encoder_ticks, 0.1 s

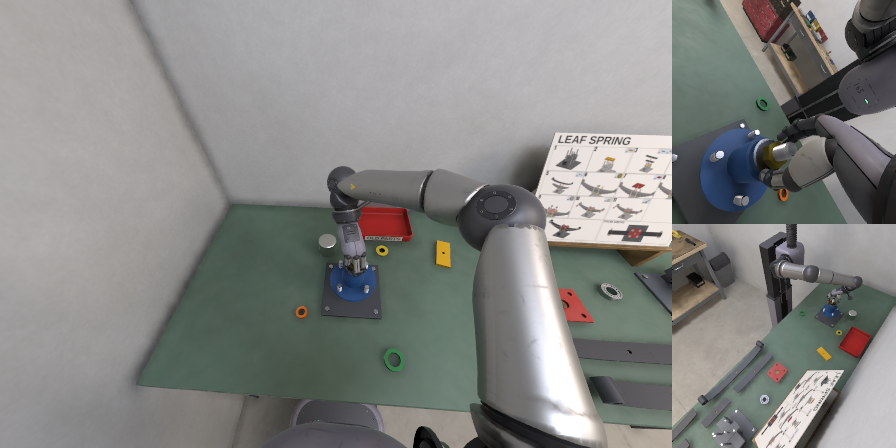R joints 111 10 55 76 141 98 34, 435 -19 160, 1 0 -100, -96 -28 -1, 42, tips 12 12 104, 20 67 105, 5 66 105, -9 34 55. Torso joints 835. Base. Head 4 49. Camera 130 5 645, 66 5 -75, 7 -100 0
3314,2166,2677,2914,3654,3161,2438,42,12,12,104,20,67,105,5,66,105,-9,34,55,835,0,0,2048,2097,2601

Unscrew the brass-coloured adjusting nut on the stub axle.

3310,2277,2684,2961,3755,3014,2743,42,12,11,104,19,67,105,5,66,105,-9,34,56,835,0,0,2048,2097,2601
